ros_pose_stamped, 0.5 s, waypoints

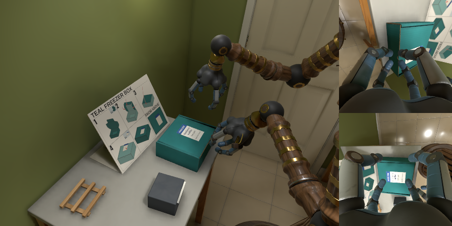R 597 -69 1051, 17 -10 -98, -85 49 -20, 100, tips 0 -60 179, 60 0 178, 0 60 179, -60 0 179. L 430 57 947, 57 15 -81, 37 83 41, 28, tips 0 24 179, 24 0 179, 0 -24 179, -24 0 179. Base. Camera 77 799 1671, 53 -62 -59, -74 -67 4
right_pose: {position: {x: 0.5969, y: -0.0691, z: 1.0510}, orientation: {x: -0.499, y: 0.861, z: -0.086, w: 0.052}}
right_gripper: {position: 0.0999}
right_thumb: {thumb_x: 0.0000, thumb_y: -0.0599, thumb_z: 0.1786}
right_index: {index_x: 0.0597, index_y: 0.0003, index_z: 0.1784}
right_middle: {middle_x: 0.0002, middle_y: 0.0595, middle_z: 0.1788}
right_ring: {ring_x: -0.0597, ring_y: 0.0004, ring_z: 0.1786}
left_pose: {position: {x: 0.4300, y: 0.0575, z: 0.9474}, orientation: {x: 0.245, y: 0.919, z: 0.153, w: 0.268}}
left_gripper: {position: 0.0281}
left_thumb: {thumb_x: 0.0000, thumb_y: 0.0240, thumb_z: 0.1793}
left_index: {index_x: 0.0236, index_y: 0.0003, index_z: 0.1790}
left_middle: {middle_x: -0.0003, middle_y: -0.0237, middle_z: 0.1786}
left_ring: {ring_x: -0.0242, ring_y: 0.0002, ring_z: 0.1786}
base: {forward: 0.0000, left: 0.0000, turn_left: 0.000}

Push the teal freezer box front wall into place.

right_pose: {position: {x: 0.5973, y: -0.0686, z: 1.0510}, orientation: {x: -0.499, y: 0.861, z: -0.086, w: 0.052}}
right_gripper: {position: 0.0997}
right_thumb: {thumb_x: 0.0000, thumb_y: -0.0606, thumb_z: 0.1790}
right_index: {index_x: 0.0594, index_y: -0.0005, index_z: 0.1790}
right_middle: {middle_x: 0.0001, middle_y: 0.0598, middle_z: 0.1786}
right_ring: {ring_x: -0.0599, ring_y: 0.0004, ring_z: 0.1786}
left_pose: {position: {x: 0.4233, y: 0.1120, z: 1.0154}, orientation: {x: 0.246, y: 0.929, z: 0.138, w: 0.241}}
left_thumb: {thumb_x: 0.0000, thumb_y: 0.0238, thumb_z: 0.1787}
left_index: {index_x: 0.0241, index_y: 0.0003, index_z: 0.1791}
left_middle: {middle_x: -0.0004, middle_y: -0.0238, middle_z: 0.1786}
left_ring: {ring_x: -0.0244, ring_y: 0.0003, ring_z: 0.1787}
